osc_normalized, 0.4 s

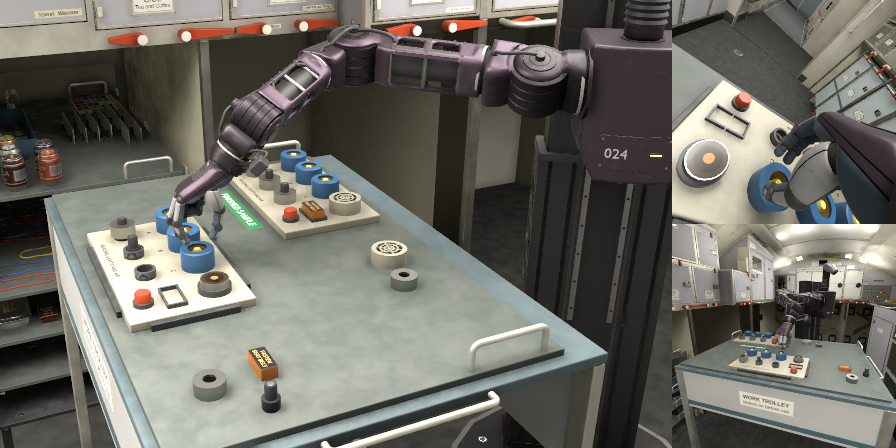R 321 -673 893, 0 0 -100, 36 -93 0, 28, tips 12 19 104, 20 60 105, 5 60 105, -8 34 55, -18 33 50. Base. Camera 1451 -289 1438, -90 -14 -41, -15 99 0

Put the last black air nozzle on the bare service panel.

[0.454, 0.265, 0.013, -0.011, -0.001, 0.298, 0.28, 0.005, 0.007, -0.002, 0.000, 0.000, 0.000, 0.000, 0.000, 0.000, 0.000, 0.000, 0.000, 0.000, 0.000, 0.000, 0.000, 0.000, 0.000]
